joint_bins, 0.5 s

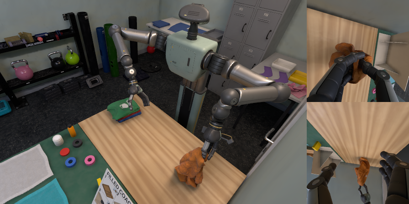R joints 107 52 -123 128 -26 -6 -19, 473 -57 1021, 24 61 -75, -97 10 -23, 110, tips 0 -65 145, 23 63 146, 0 63 147, -23 63 146. L joints 109 85 -102 120 -79 -18 -57, 507 472 1071, 45 16 -88, 89 -4 45, 0, tips 0 10 145, 23 7 143, 0 -7 148, -23 1 144. Torso joints 794. Base. Camera 1040 601 1824, -55 -51 -66, -70 71 3

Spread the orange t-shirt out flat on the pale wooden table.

124 131 128 126 134 131 122 224 128 128 128 128 128 128 128 128 128 128 128 128 129 128 131 134 126 127 135 0 128 128 128 128 128 128 128 128 128 128 128 128 128 128 128 128
